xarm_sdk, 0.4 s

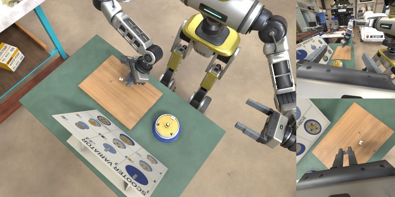R 449 -169 99, 36 -34 -87, -67 -74 0, 16. L 403 283 307, 1 -100 -7, -96 1 -29, 110. Base. Camera 794 141 1002, -34 -20 -92, -56 83 3
right.set_servo_cartesian([448.5, -169.0, 99.5, 179.7, -29.6, -42.3])
right.set_gripper_position(121)
left.set_servo_cartesian([402.6, 283.2, 306.6, -103.3, -72.4, -167.0])
left.set_gripper_position(850)
base.move(0.0, 0.0, 0.0)

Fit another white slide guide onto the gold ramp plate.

right.set_servo_cartesian([460.6, -120.4, 100.6, 180.2, -29.5, -25.1])
right.set_gripper_position(97)
left.set_servo_cartesian([402.4, 283.1, 306.7, -103.3, -72.3, -167.0])
